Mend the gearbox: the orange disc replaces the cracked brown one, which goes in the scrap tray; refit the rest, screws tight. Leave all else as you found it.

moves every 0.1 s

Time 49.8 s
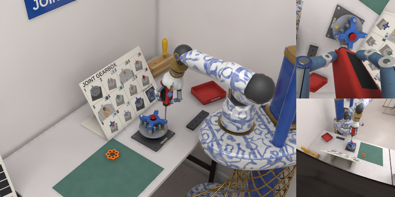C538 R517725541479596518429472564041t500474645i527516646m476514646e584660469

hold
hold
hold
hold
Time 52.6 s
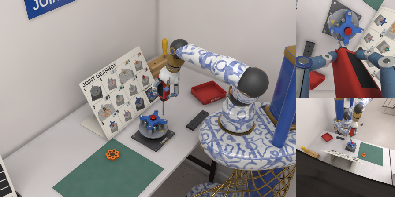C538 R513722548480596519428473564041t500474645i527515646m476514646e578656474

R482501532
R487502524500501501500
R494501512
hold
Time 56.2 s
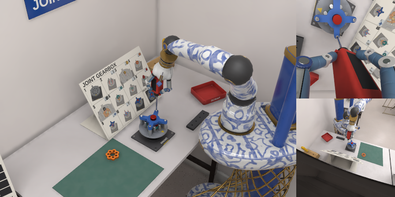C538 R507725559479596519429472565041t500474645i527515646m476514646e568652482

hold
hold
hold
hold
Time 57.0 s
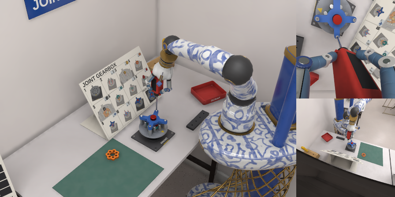C538 R507725558479596518429472565041t500474645i527515646m476514646e568652482

R501489510500498500500
R504485520500497500500
R507490534500496500500
R509496546500496500500
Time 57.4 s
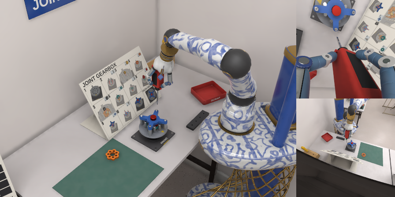C538 R508721566479596518427472562041t500474645i527515646m476514646e567647489

R510499553500495500500
R511501554500495500500e489481547
R511503554501495500500
R510505554501495500500
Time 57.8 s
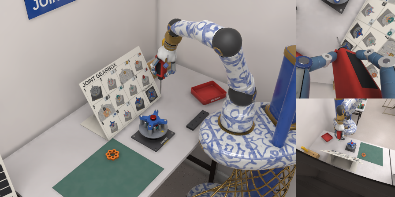C538 R512721585478596515423473558041t500474645i527515646m476514646e563639509

R511506554501495500500
R511507554501496500500e490496550
R510508553501496500500e483503545
R509508553501495501500e478509544
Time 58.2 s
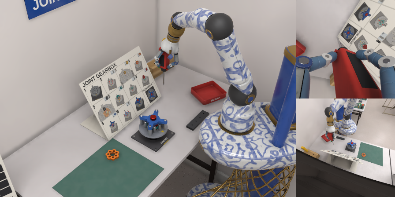C538 R517725610477596514419473552041t500474645i527515646m476514646e558637530

R508508554501495501500
R506507554500495500500
R500506554500495500500
R494505554501495501500
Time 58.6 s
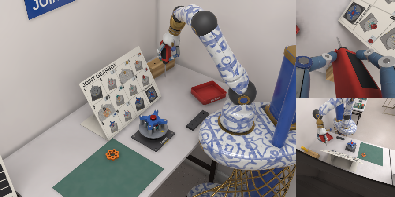C538 R519728633476596512415473545041t500474645i527515646m476514646e548644549

R489504554501495501500e479529547
R486503554501495501500
R484503554501495501500
R484502553501496501500
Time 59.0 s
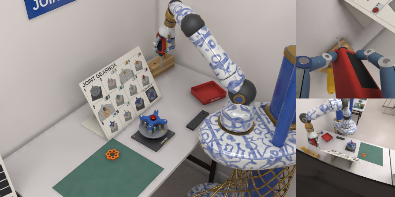C538 R514729655475596510412473539041t500474645i527515646m476514646e541657569

R485503551501496501500
R486504548501496501500
R489507538500497501500i459478472
R493508525500497502500
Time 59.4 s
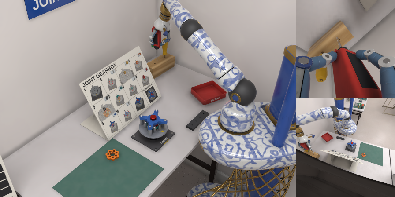C538 R509731674476597509410474534041t500474645i527515646m476514646e544673590

R496506511
R498502503
hold
hold
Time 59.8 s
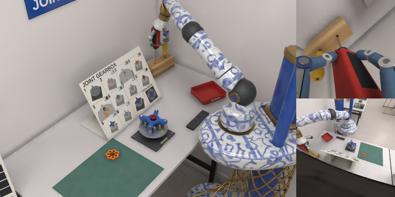C538 R507732677474596509410473533041t500474645i526515646m475514646e546677594

hold
hold
R499503500501500500500
R498507500
R499511500
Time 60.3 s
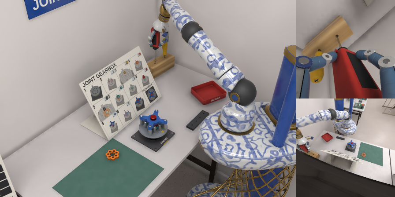C538 R507734677474596509410472532041t500474645i526515646m475514646e545677593

R500513500500498500500
R501514499501492500500
R501515499501485500500e500509505
R501515499501482501500
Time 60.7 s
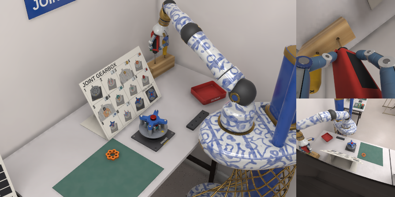C538 R507740677473596507407472522041t500474645i526515646m475514646e544679594

R501515500501482501500
R501514500501482501500
R501514500502482500500
R501514499501485500500
